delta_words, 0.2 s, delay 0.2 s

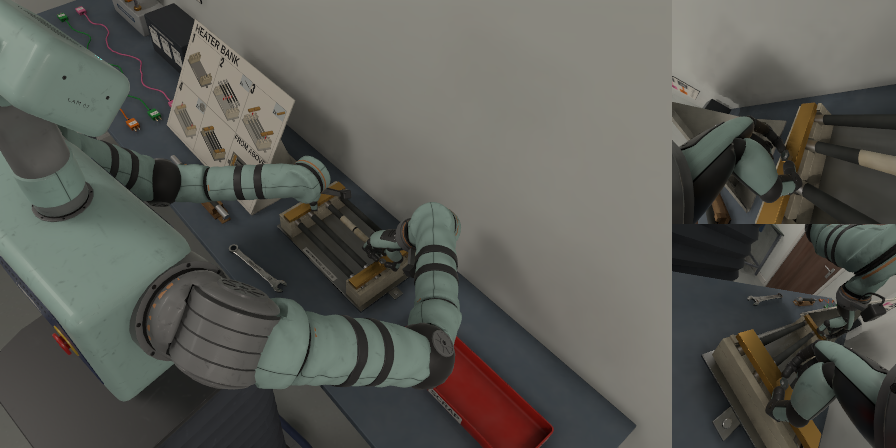R 82 954 685, 0 100 -1, -81 0 58, 8, tips 14 24 90, 15 51 90, 5 38 53. L -64 954 859, 0 100 1, 10 1 -99, 6, tips 15 -26 89, 16 -52 90, 5 -38 53. Base. Camera 1011, -1 77 64, 100 1 0

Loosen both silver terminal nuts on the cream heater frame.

R right 3 up 1 cw 51 open 3t500499501i499503501m500498505 L away 3 tipnear 1 cw 47 tipleft 1 open 6t500505501i499498501m500500501 B500500500
